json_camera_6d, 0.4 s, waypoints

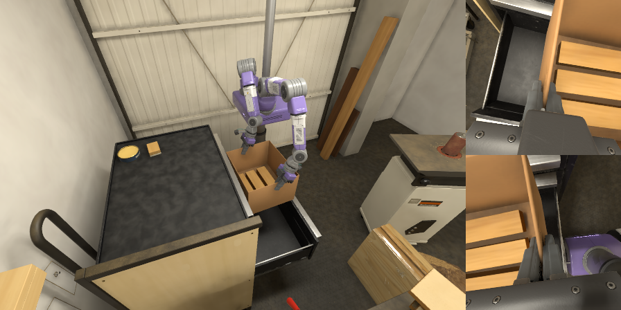R 64 -20 1357, -30 79 53, -35 -61 71, 8. L 232 171 1130, -40 78 47, -36 -61 71, 8. Camera 1795, -3 -75 -66
{"right": {"position": [0.064, -0.020, 1.357], "rotation": [-0.887, -0.022, -0.462, -0.355, -0.608, 0.710], "gripper": 0.008}, "left": {"position": [0.232, 0.171, 1.130], "rotation": [-0.844, -0.116, -0.523, -0.356, -0.609, 0.709], "gripper": 0.008}}

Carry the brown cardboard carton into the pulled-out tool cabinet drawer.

{"right": {"position": [0.068, 0.058, 1.426], "rotation": [-0.884, -0.027, -0.467, -0.354, -0.612, 0.707], "gripper": 0.000}, "left": {"position": [0.235, 0.247, 1.201], "rotation": [-0.843, -0.112, -0.525, -0.356, -0.616, 0.703], "gripper": 0.000}}
